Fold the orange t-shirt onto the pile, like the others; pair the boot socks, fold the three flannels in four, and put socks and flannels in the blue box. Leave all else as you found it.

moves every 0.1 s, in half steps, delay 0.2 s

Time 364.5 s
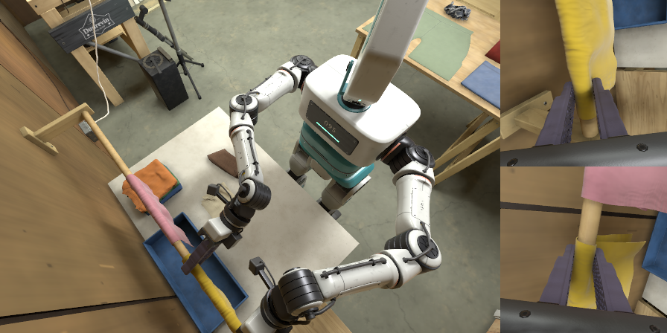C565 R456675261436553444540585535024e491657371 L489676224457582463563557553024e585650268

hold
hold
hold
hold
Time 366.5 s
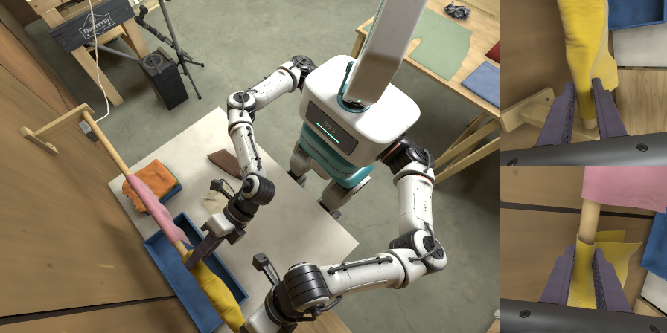C565 R458673263436553444540585535024e490656373 L491672226457582463562557553024e587648267

R507496502498500501505 L500502500500500500505
R500500500500502500505 L502506499502500499505
R497502500500500500505 L502504499500500500505
L500502497500500500505
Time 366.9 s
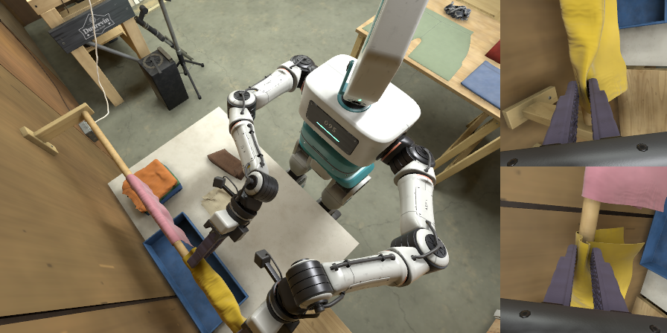C565 R460671264436552444540585534019e489656373 L492670226456581462562558553015e587648267

R497500500500500500505 L499504498500500500505
R496502498500500500505 L497504500500500500505
R496502498500500500505 L498504497500500500505
R495504496500500500505 L498504497502500499505
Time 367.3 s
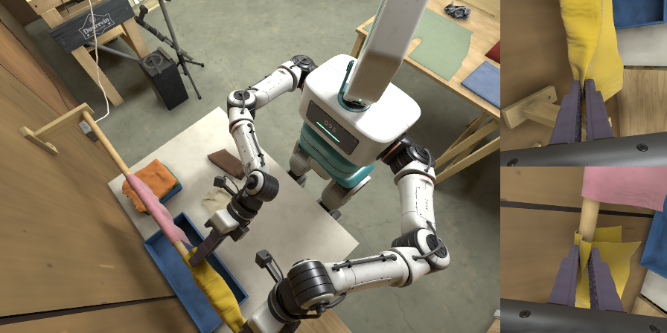C565 R460671265436553444540585534013e489655373 L492670227456581462562558553006e588648267

R495504496500500500505
R494504495500500500505 L496504495500500500505
R492504496500500500505
R492504496500500500505
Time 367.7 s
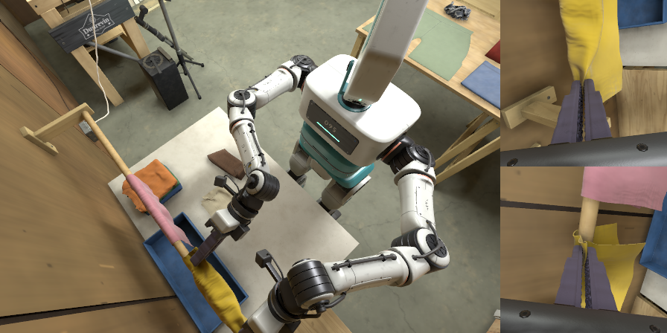C565 R461671265436553444540585534005e489655373 L493670227456582462562558553004e587648267

R492504496500500500505
hold
hold
hold
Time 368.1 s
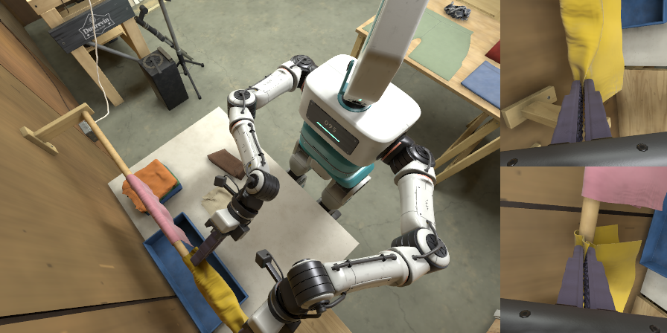C565 R461671265436553444540585534003e489655373 L493670227456582462562558553004e587648267

hold
hold
hold
hold
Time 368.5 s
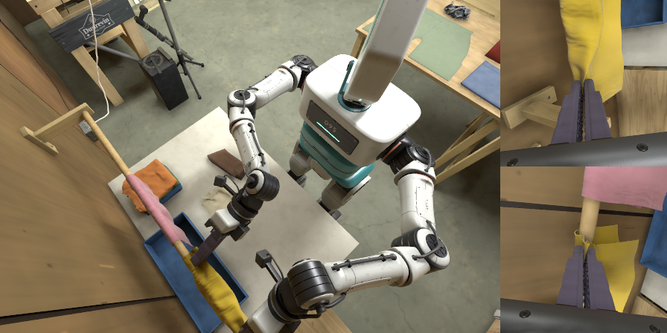C565 R461671265436553444540585534003e489655373 L493670227456582462562558553004e587648267

hold
hold
R495504496501500502490 L498502497500500500490
R496504498 L499500498
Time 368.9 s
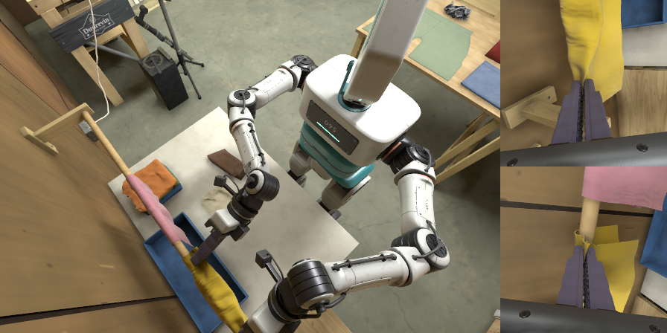C565 R461671265436553444540585534003e489655373 L493670227456582462562558553004e587648267

R497502500 L500500500
R498500501 L500498500
R500500500
hold
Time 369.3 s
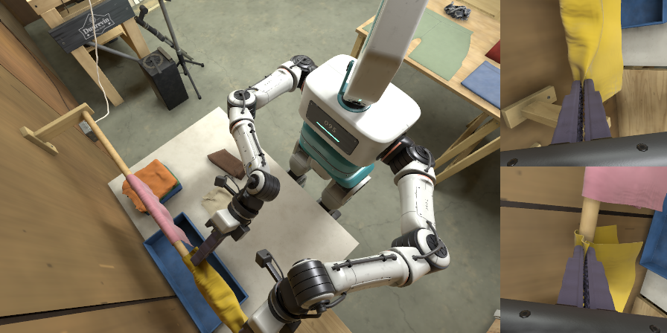C565 R461671265436553445540585535003e489655373 L493670227456582462562558553004e588648267

hold
hold
hold
hold
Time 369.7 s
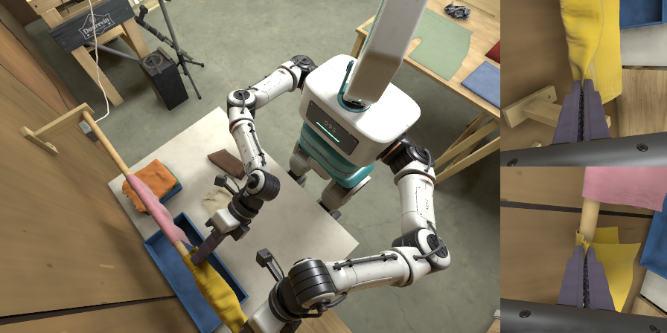C565 R461670265436553445540585535003e489655373 L493669227456582462562558553003e588647267

hold
hold
R501494502 L500496500498500501500
R504486505500500497500 L504488502497500502500
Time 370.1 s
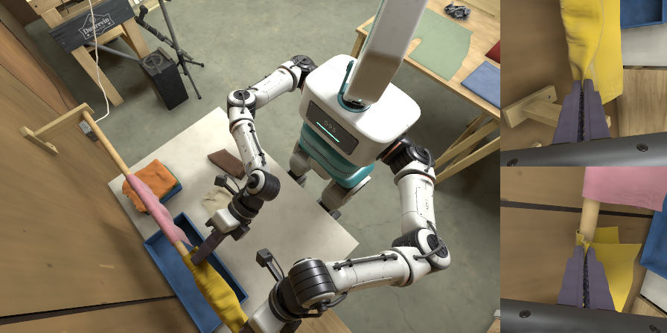C565 R461670265436553444540585535003e489655373 L493669227456582462562558553003e588647267

R509472508504500495500 L510478507496500505500
R515460514507500492500 L516468515493500508500
R523462518508500491500 L522470519493500508500
R524474519507502492500 L524480522493500508500
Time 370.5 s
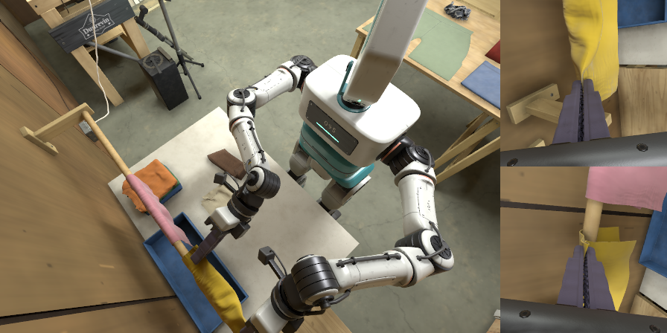C565 R461667266437555445541584536003e490653373 L494667228455580461561560552002e590647267

R525488524505502494500 L526492525495500506500
R527496530505500494500 L530498530495500506500e546502488
R531500539507500492500 L532500536495500506500e547502490
R533500545507500492500 L532500543495500506500e546506491
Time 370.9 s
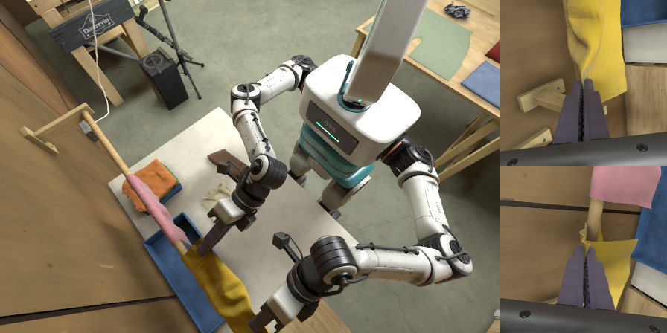C565 R467661270440561448546579539003e492649373 L499662232450575456557566549003e599647264

R529500543507500492500 L529500543495502506500e540506493
R524502539505500494500 L525502541496500505500
R516508535504500495500 L517508537498500504500
R508518531 L512518533
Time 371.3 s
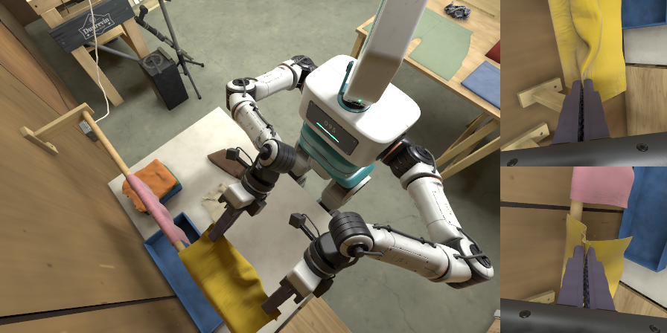C565 R474661279443566451550575543003e489647377 L506662241446570453553572545003e609648262

R501536529503498498500e472514523 L507536532502498499500
R499552528e468522527 L504550532
R499566528502498499500 L500564530502498499500
R496574528502498499500 L497574530502498499500
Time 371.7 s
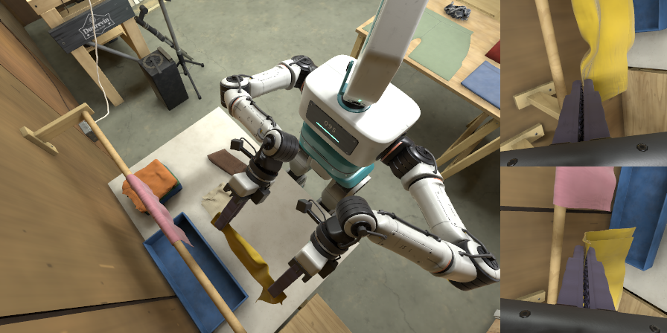C565 R476665287445568452551573545003e484649382 L509666249445568452551573545003e612650261

R492576523502498499500 L495576526502498499500
R490576520503498498500 L494576525502498499500
R490574517503498498500 L492574519502498499500
R489572516502498499500 L489572516e486516498
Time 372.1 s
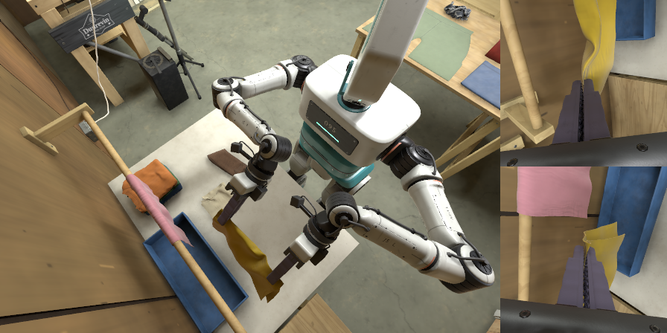C565 R475678292446568451551573546003e476658388 L509679255446569451551572546003e611655260

R485574514500498497500 L485574514502498499500
R484576512 L485576514
R483580510502498499500e485536524 L485582514
R482582509 L486584511500498500500
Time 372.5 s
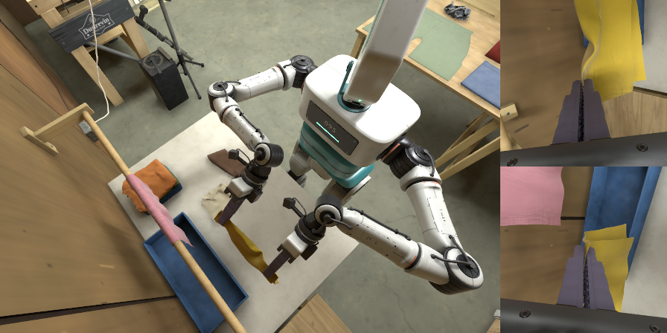C565 R473695296447570451551572547003e472667393 L507695259447570451551572547003e608659259

R483584508500498500500 L486582511
R483584508500496500500 L486582511
R485582506 L487582510502498499500e474532502
R488578504 L490580507e475530504
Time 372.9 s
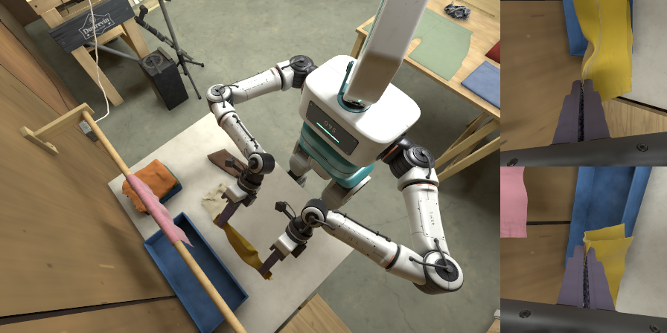C565 R469715298449570451551571548003e469676397 L503716262449570451551571549003e603667258

R491576502502500499500 L494574502e482534503
R494574499502498499500 L494572499500500500500e488532501
R496568498 L496568498
R496566498 L499566498
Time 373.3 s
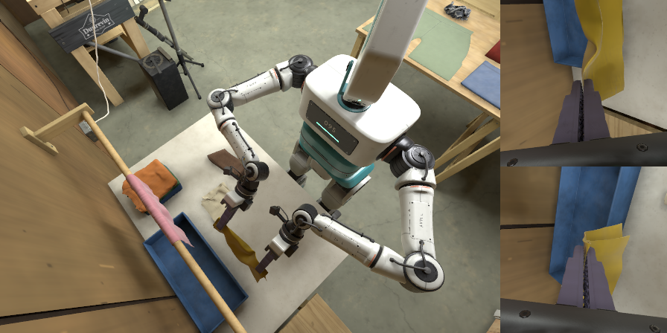C565 R466733299449571451551571549003e468685400 L501733263450571451551571550003e598674258

R498564497 L499564498
R500562497 L498562497
R499556498e507524500 L499556498
R500548500e506518501 L501548502
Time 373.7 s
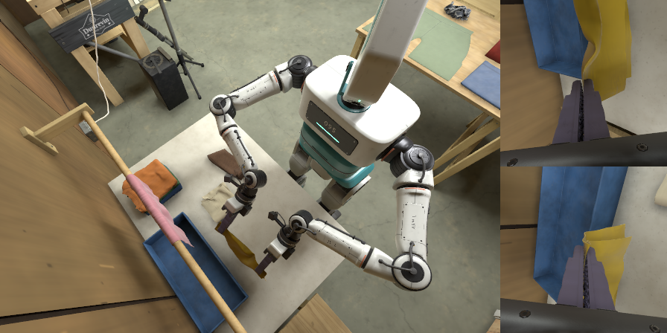C565 R465747298450571450550571550003e470693401 L500748263450571451551570550003e596681259

R508540507e504518505 L508540507
R515538514498500501500e503520508 L514536512498500501500
R520532520 L520532520
R524530525 L524530525498500501500
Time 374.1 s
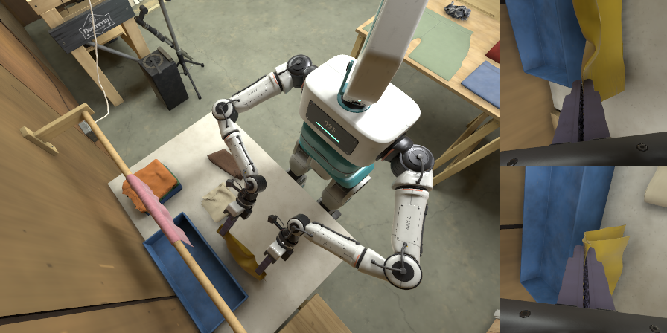C565 R465758299450571450550571550003e471698401 L500759263450571450551571550003e595687260

R525528526498500501500 L526528525498500501500
R524528525 L525528524498498504500
R525526524498500501500 L525526524
R525526524497500502500 L526526525497500502500
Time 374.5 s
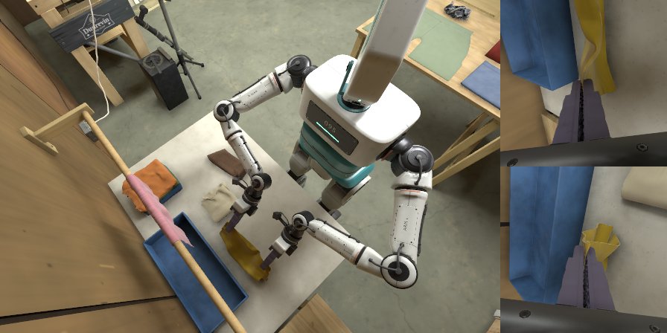C565 R470765303449569449549572549003e471702403 L505766268449570450550572549003e596692261

R526524525498500504500 L526524525497500502500e501518504
R526524525498500504500 L525524526497500502500e496516505
R524524525 L525522524497500502500
R525524526497500502500 L525522524497500502500
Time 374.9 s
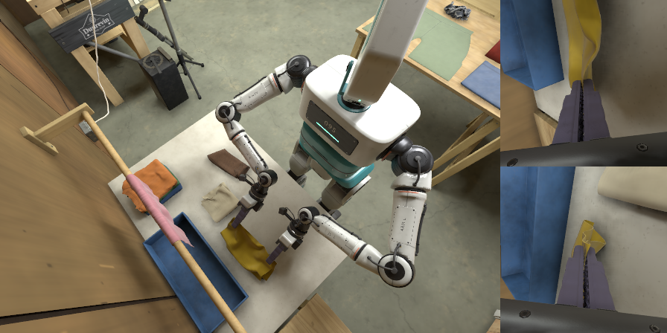C565 R476771309448567448548574547003e473707406 L511771273448567448548574547003e597697262

R526520525497500502500 L524522525497500502500
R525520524498500504500 L524522525497500502500
R524520522498500504500 L525520524498500504500
R525518524497500502500e508516504 L525518524498500504500
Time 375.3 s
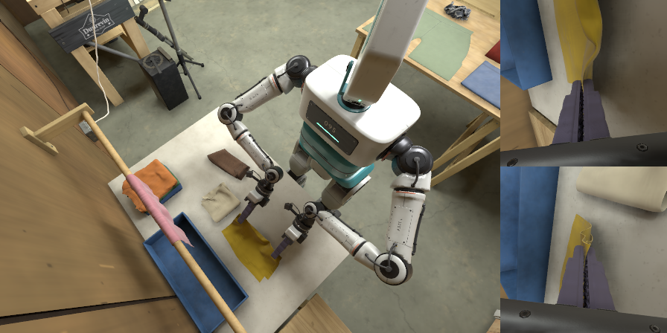C565 R481775314447565446547576546003e474712409 L516776278447566447547576546003e597701263

R524516522497500502500e506512505 L523516520497500502500
R519514518 L519514518497500502500
R514510512498500501500 L512508513
R508506507 L509506508
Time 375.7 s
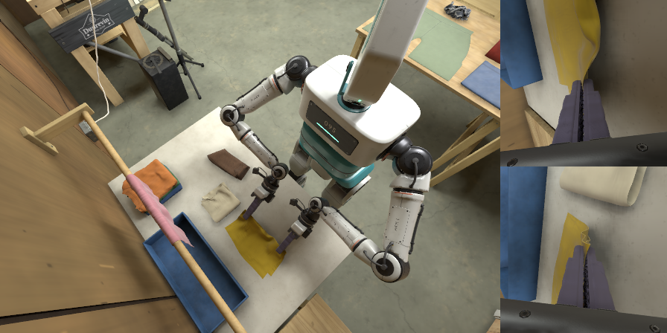C565 R487780320445562445545578544003e476716410 L522780284445563445545578544003e598706265

R502502503
hold
hold
R500500500500500500513 L500500500498500501514
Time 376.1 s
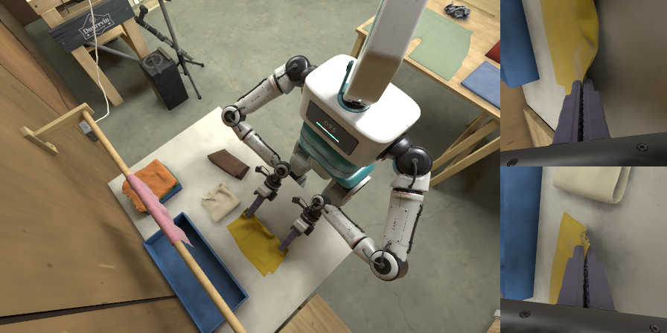C565 R489781321444562444544579543003e477717411 L524782286444562445544578544003e598708266

hold
L500500500500500500500
hold
hold
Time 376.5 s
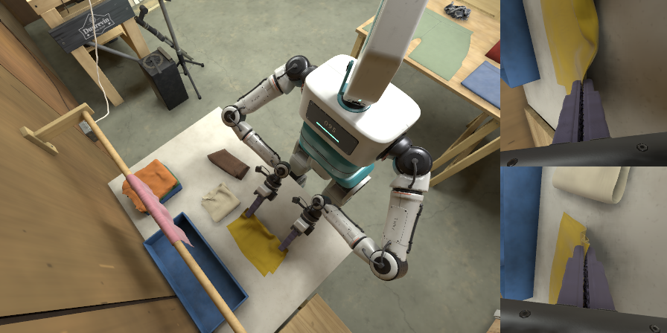C565 R489781321444562444544579543003e477717411 L524782286444561444544579543003e598709266

hold
hold
hold
hold
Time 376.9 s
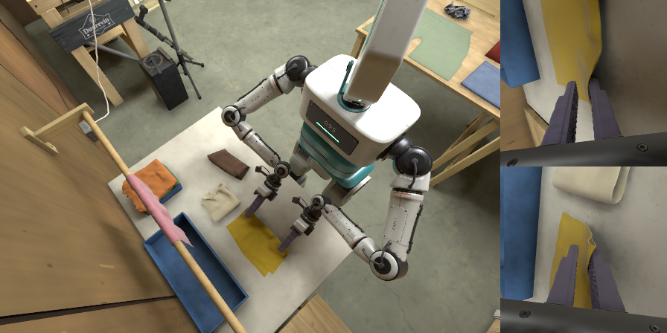C565 R489781322444562444544579543016e477717411 L524782286444562444544579543017e598709266

R501500502 L501500502
R504500505 L504500505
R509500508 L509500508
R511498512 L512500513
R516498515 L518498517
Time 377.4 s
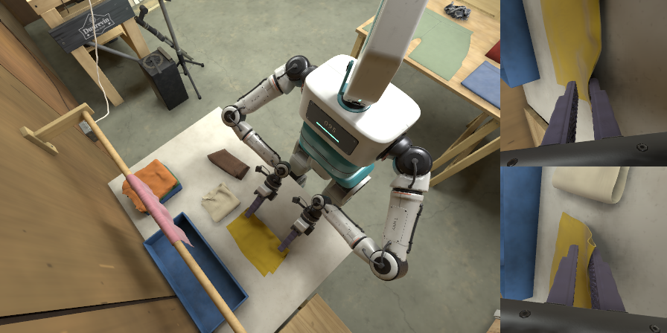C565 R489781322444562444544579543016e477717411 L524781286444562444544579543017e598709266

R520498520 L520496520e497504502
R521496522 L520496520
R521496522 L520496520
R520496520 L520498520
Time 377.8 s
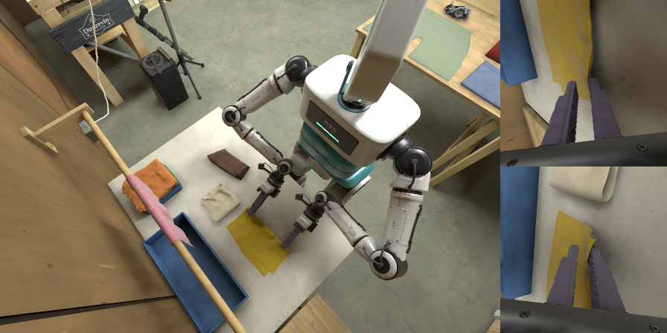C565 R492781325444562444544579543016e477718412 L528781290444562445544579543017e599710266

R519496518 L519498518
R515498514e503502498 L515498514
R510500510e502500496 L510498510
R506500505 L506500505
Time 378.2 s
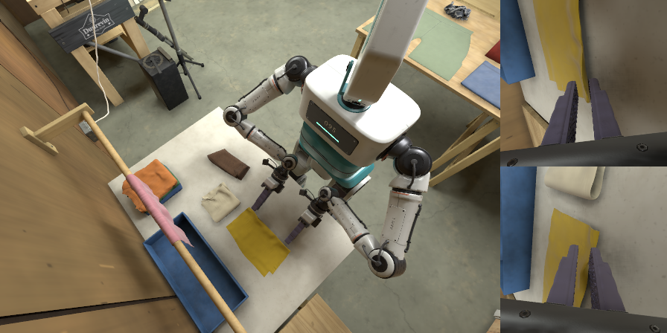C565 R497780330445562444544579543016e478720414 L532780294444562445544579543017e599712267

L502500503
hold
hold
R494492502500500500503 L497492500506498501500
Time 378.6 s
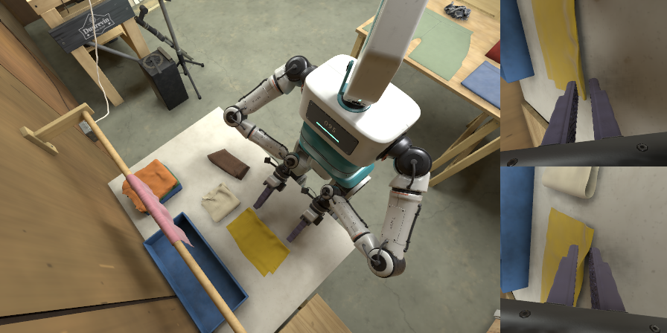C565 R498780331444562444544579543016e478720413 L533780295444562444544579543017e599713268

R489484506500500500506 L494482502511496502506
R482470513 L488464504518492504500
R476458518500500500510 L482452503526488505509
R472452519 L478462504528484504500
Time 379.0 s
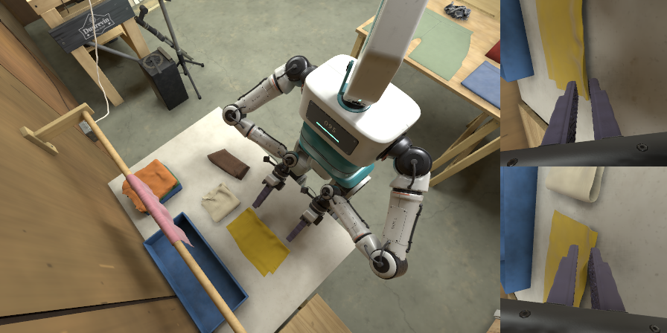C565 R497777332444562444544579543016e477719414 L533777296445564447542576549017e600712267

R470454517501500502504 L476478508527480502500e489488496
R469454518 L472492509524476502500e475498504
R469454518 L469498505521474502503
R469456518500502500500e480462530 L468500507520472500500
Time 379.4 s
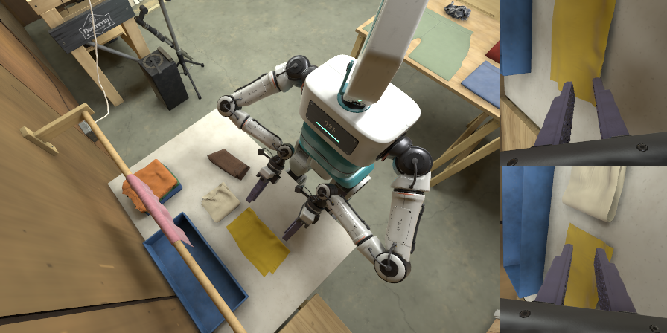C565 R491767336444562444544579544030e472713420 L528770297449573454532565569026e600707265

R468456517500502497504e483458528 L466502508520472497500
R468456517502502499500 L463502507520472497500
R466458518502502499500 L462500509522474499503
R465458516503502498500 L462500509520474500500
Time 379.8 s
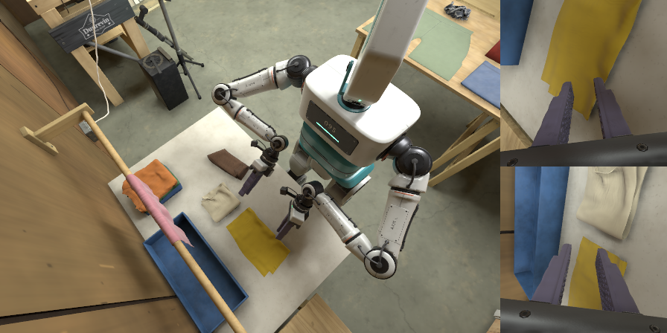C565 R485758340444562445545578543034e468704427 L521770298458579456518555582029e593709268

R465456516503502498504 L460502510520472500500
R465458516 L458502511522472499500
R464458515502502499500 L458502511522474499500
R462458516503504498500 L457502512520474500500
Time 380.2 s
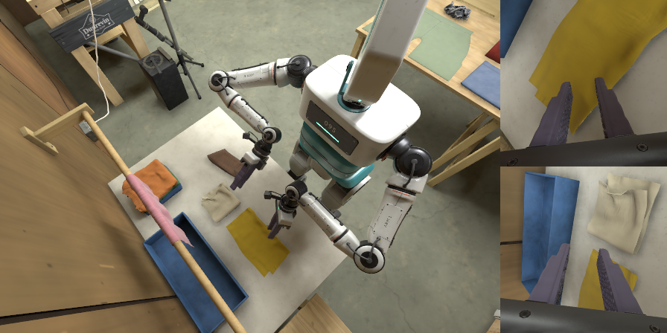C565 R476748344445564447547576544038e466696435 L511771301469587462498539592032e586712272

R462458516502502496504 L456504515520472500504
R462458516500502497500 L455504516520472500500
R461460514502502499500 L456502518520474500505e466500525
R460460513502502499500 L457502519522474499500e466498525
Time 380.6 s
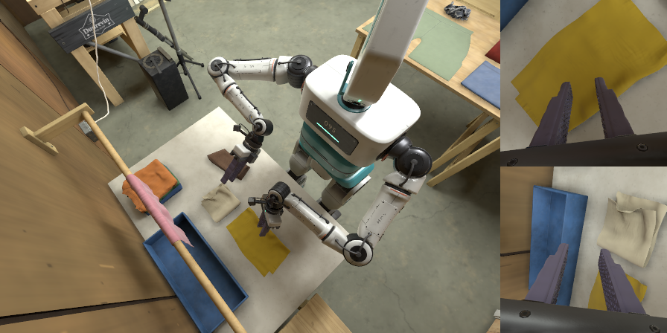C565 R468738347445566449549575545042e465688444 L502772304477593471478524595034e578714277

R458460514502502499504 L457504519520472500500
R458460514503502498500 L457504522520472500500
R458460514503502498500 L456508525517474500500
R458462514502502499500 L457520529510474497500
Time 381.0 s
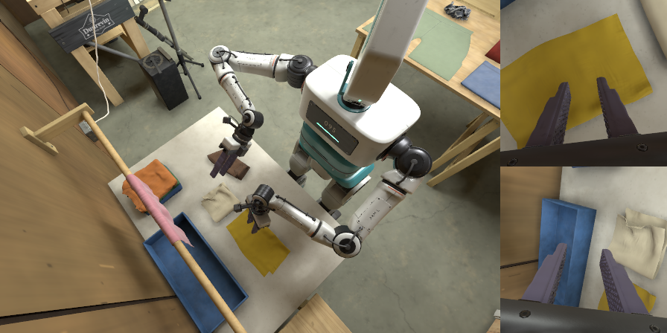C565 R460731350445568451550574545046e467682452 L494772307483596480461512591037e570714284

R458462514502502499504 L457532532505474494500
R461466511502502499500 L458538534502476493500
R467472509502502499500e507484512 L463540530501480494500
R475480506e505484506 L474532522500486497500
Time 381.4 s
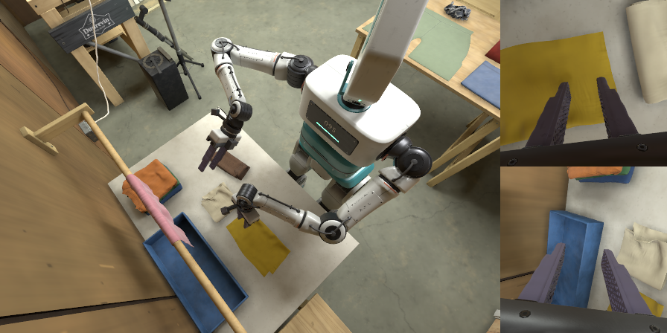C565 R451722353446569453552572546050e468677458 L484776314489598486443505582037e561714295

R484488505 L484518512499492498500
R494494502500500500500 L492508503
hold
hold
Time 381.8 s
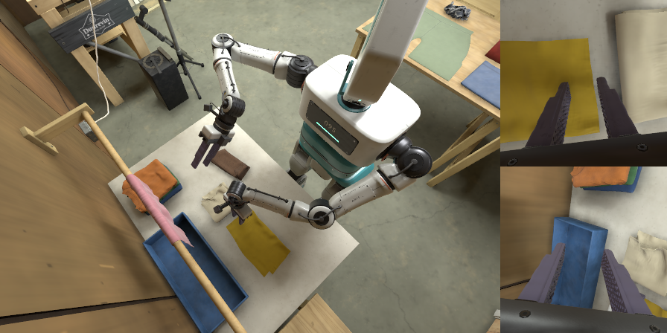C565 R445717355446570454553571546050e469675460 L478783319495599486434507575037e553713306

hold
hold
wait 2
L500502500500498500503
L502506499
